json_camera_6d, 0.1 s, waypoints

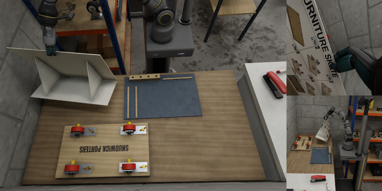R -381 -187 697, -34 40 85, 5 91 -41, 0, tips 13 38 103, 20 50 104, 5 48 104. Base. Camera 890, -5 -44 -90
{"arm": {"position": [-0.381, -0.187, 0.697], "rotation": [0.940, 0.099, 0.326, 0.046, 0.912, -0.408], "gripper": 0.000, "thumb": [0.013, 0.038, 0.103], "index": [0.020, 0.050, 0.104], "middle": [0.005, 0.048, 0.104]}, "base": [0.000, 0.000, 0.000]}

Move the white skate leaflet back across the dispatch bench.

{"arm": {"position": [-0.379, -0.167, 0.726], "rotation": [0.941, 0.113, 0.319, 0.029, 0.912, -0.409], "gripper": 0.000, "thumb": [0.011, 0.047, 0.099], "index": [0.019, 0.046, 0.102], "middle": [0.005, 0.043, 0.102]}, "base": [0.001, 0.000, 0.000]}
